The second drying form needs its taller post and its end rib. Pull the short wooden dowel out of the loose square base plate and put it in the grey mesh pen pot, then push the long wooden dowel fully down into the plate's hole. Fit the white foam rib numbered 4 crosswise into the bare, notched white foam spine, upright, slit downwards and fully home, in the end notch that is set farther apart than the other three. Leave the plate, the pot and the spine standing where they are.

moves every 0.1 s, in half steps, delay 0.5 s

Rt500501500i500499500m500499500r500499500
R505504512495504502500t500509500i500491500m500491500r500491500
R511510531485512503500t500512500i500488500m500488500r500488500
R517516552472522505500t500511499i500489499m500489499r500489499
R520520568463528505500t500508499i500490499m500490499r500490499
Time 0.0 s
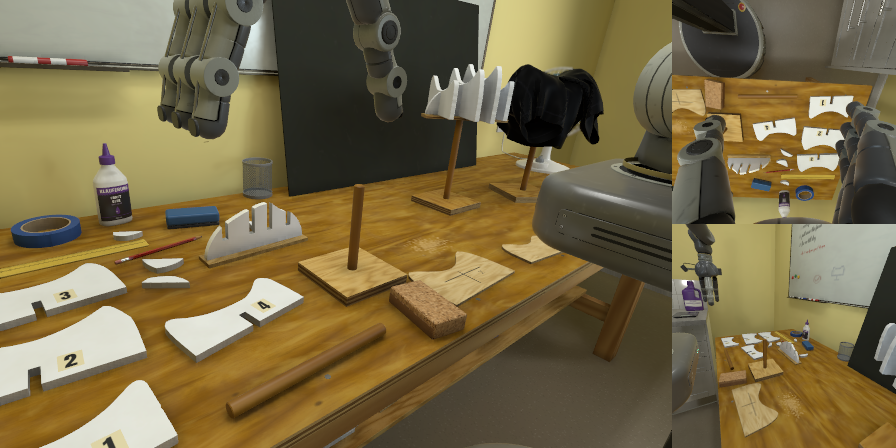C522 R492507328500600500422500438152t500408676i530590678m500590678r470590678e579408365

R524524574458530507500t500507500i500489500m500489500r500489500
R525526577458532507500t500506500i500488500m500488500r500488500
R526526578460532508500t500507500i500488500m500488500r500488500
R525526577460532508500t500507499i500488500m500488500r500488500
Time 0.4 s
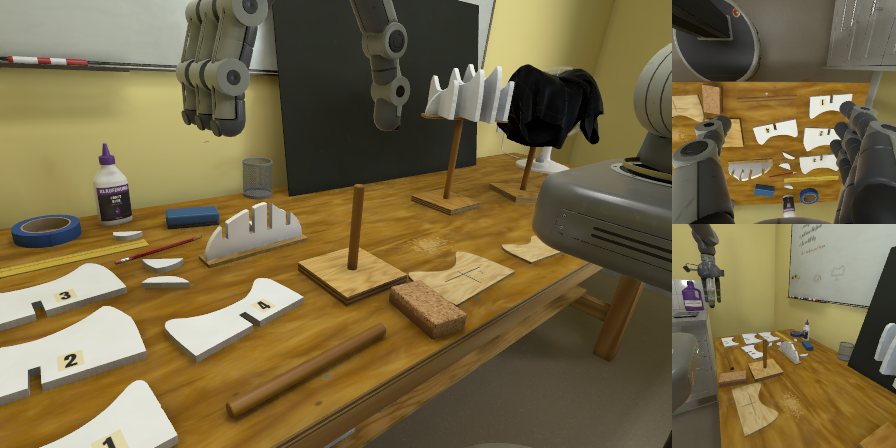C522 R494509334497599489417492445136t500419676i530578678m500578678r470578678e585406368

R526526575458532507500t500508499i500488500m500488500r500488500
R526526575458532507500t500509499i500488500m500488500r500488500
R526528575460532508500t500510500i500488500m500488500r500488500
R525528572460530508500t500510500i500488500m500488500r500488500
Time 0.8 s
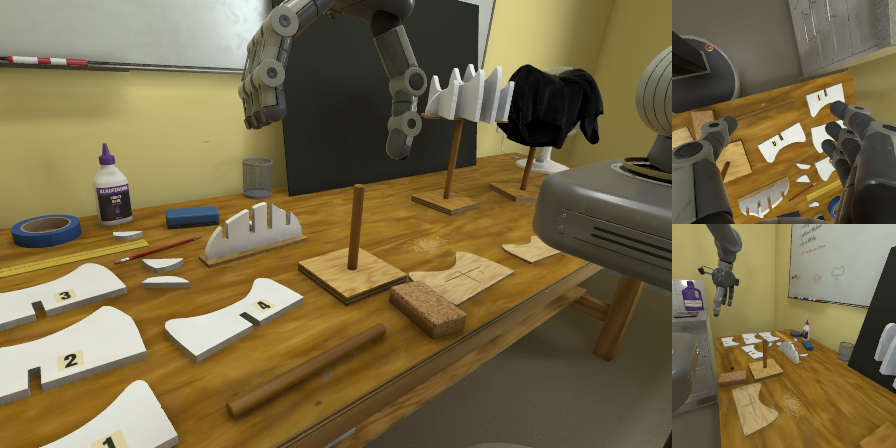C522 R499514348488593464408476468118t500425676i530566678m500566678r470566678e594405371

R525528572460530508500t500511500i500488500m500488500r500488500
R525530572458532507500t500511500i500488500m500488500r500488500
R526530571458532507500t500511500i500488500m500488500r500488500
R525528572460532508500t500512500i500495500m500495500r500495500
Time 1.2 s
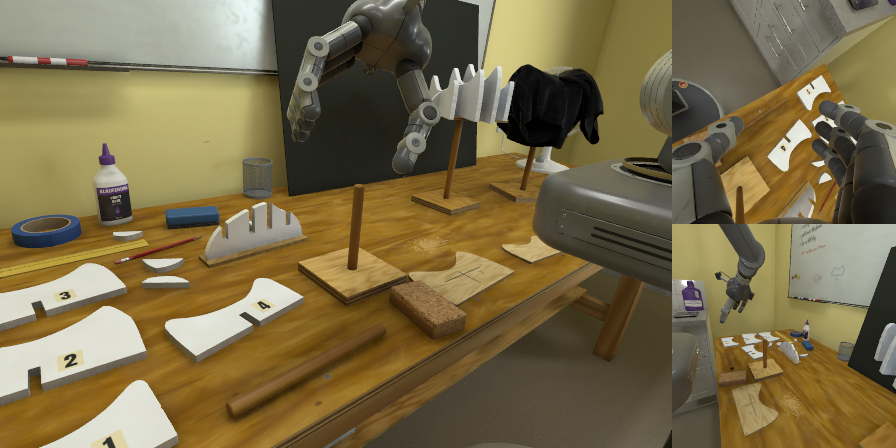C522 R504519364471576442406465501095t500434676i530552678m500552678r470552678e596404374

R526530571460530506500t500512500i500495500m500495500r500495500
R526530571460530508500t500512500
R526530571460530508500t500512500
R527530569458530507500t500503500i500497500m500497500r500497500e478572613
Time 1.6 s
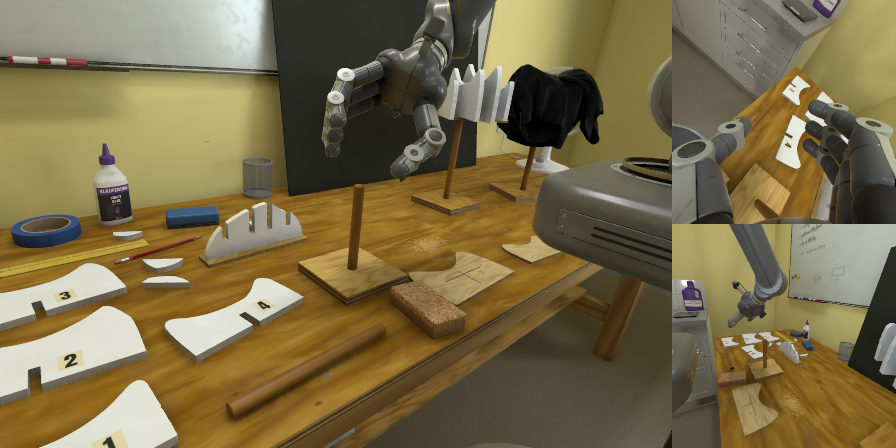C522 R509525380451553431413465535069t500446676i530538678m500538678r470538678e586407385

R526530566458530507500t500511498i500493499m500493499r500493499e490578611
R525532563460530508500t500502500i500499500m500499500r500499500
R520546552467526507500t500510498i500497499m500497499r500497499
R513566534478516504500t500500501i500504501m500504501r500504501
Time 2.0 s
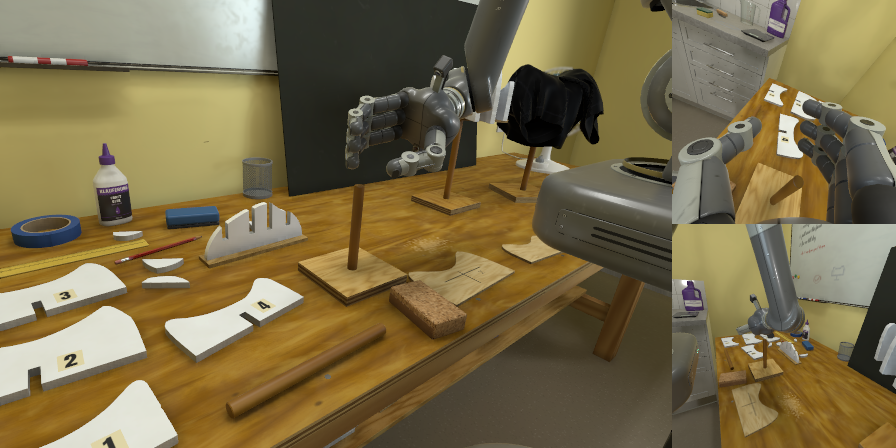C522 R514531396432528433427475563050t500459676i530532678m500532678r470532678e575417407

R505572516488508501500
R502566505
R501544498i500501500m500501500r500501500
hold
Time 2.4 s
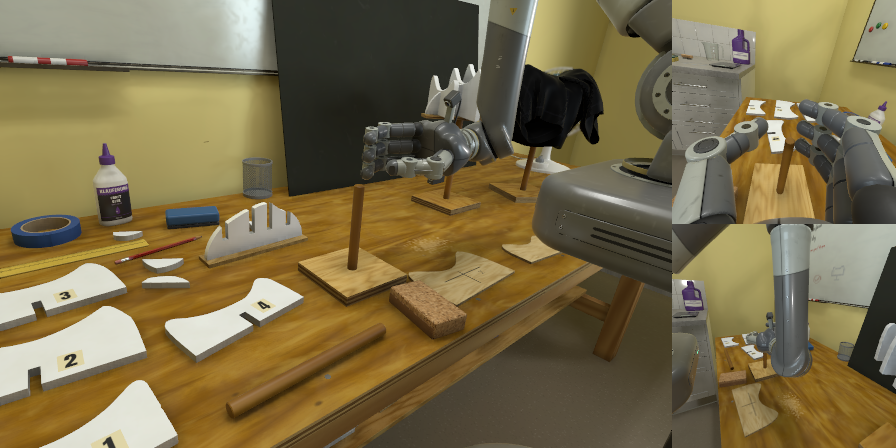C522 R520537411417505445445494583038t500466675i530528678m500528678r470528678e573434432

hold
R500498500
hold
R500500500
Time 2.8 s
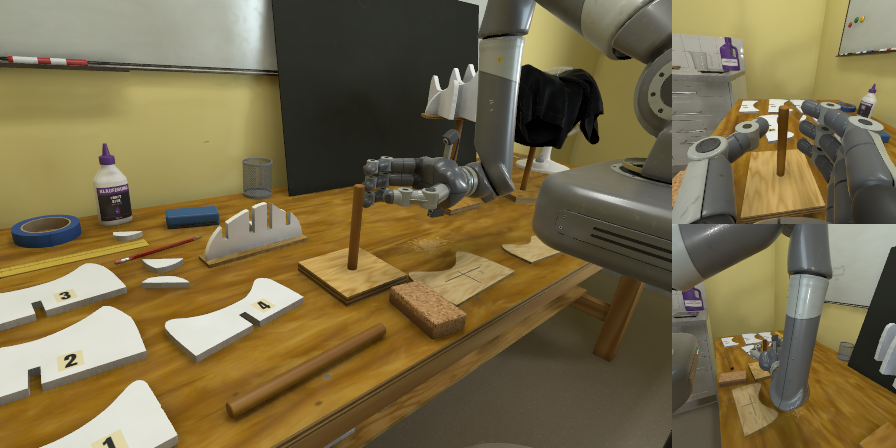C522 R521552414414500449449500586041t500467676i530531679m500531679r470531679e574452447

R496502498e489506499
R479508489e475512496
R461514479e468512492
R456516476e465516490
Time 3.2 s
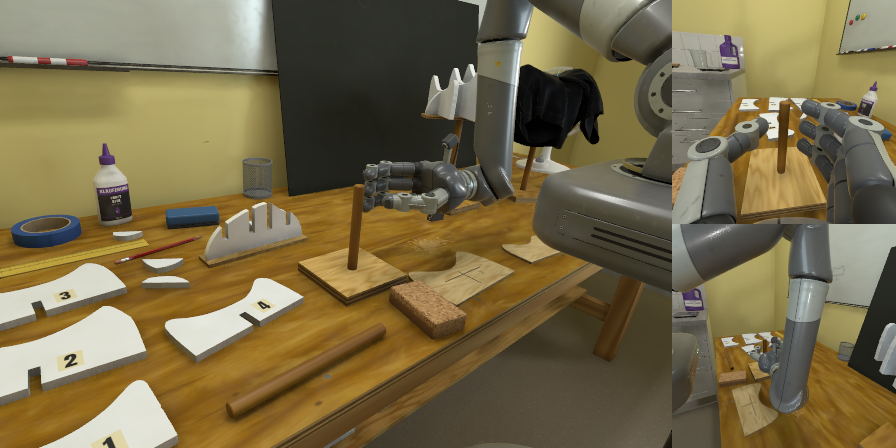C522 R521553414414500449449500586041t500467676i530531678m500531678r470531678e573454448

R463512480e469514490
R481508490e480508494
R495502497
hold
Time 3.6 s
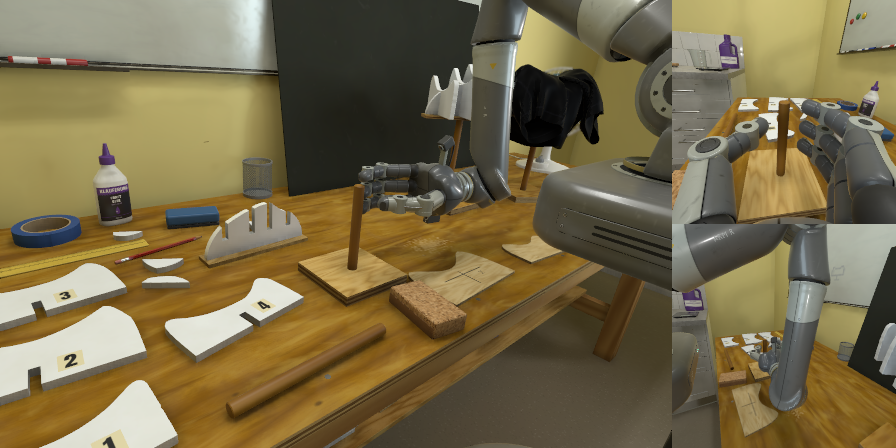C522 R516554412414500449449500586041t500467676i530531678m500531678r470531678e569456447

hold
Rt500505500i500494500m500494500r500494500
hold
Rt500505500
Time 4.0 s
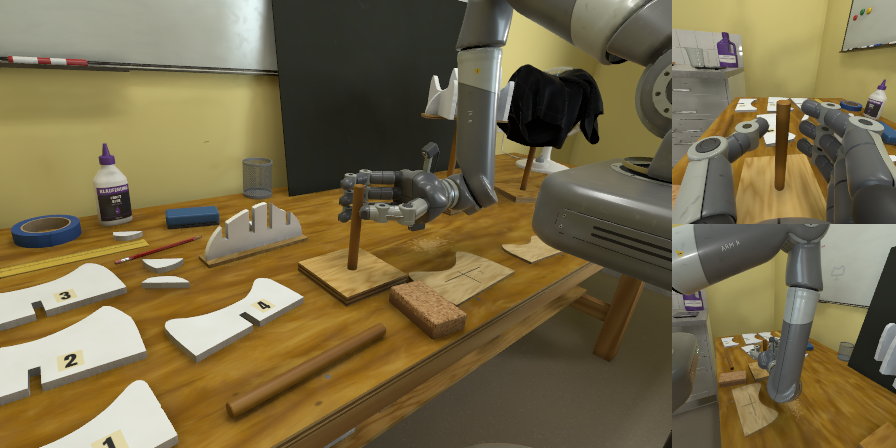C522 R511556409414500449449500586041t500467676i530531678m500531678r470531678e564458446

Rt500505500i500494500m500494500r500494500
Rt500505500i500495500m500495500r500495500
Rt500505500i500494500m500494500r500494500
Rt500505500i500494500m500494500r500494500
Rt500505500i500494500m500494500r500494500
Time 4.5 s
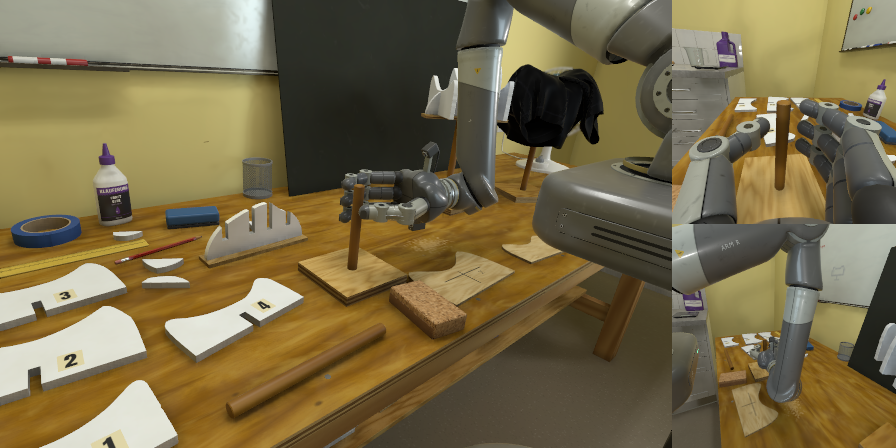C522 R511556409414500449449500586033t500470676i530526678m500526678r470526678e564457446

Rt500505500i500494500m500494500r500494500
Rt500502500i500494500m500494500r500494500
Rt500502499i500499499m500499499r500499499
Rt500507497i500498498m500498498r500498498
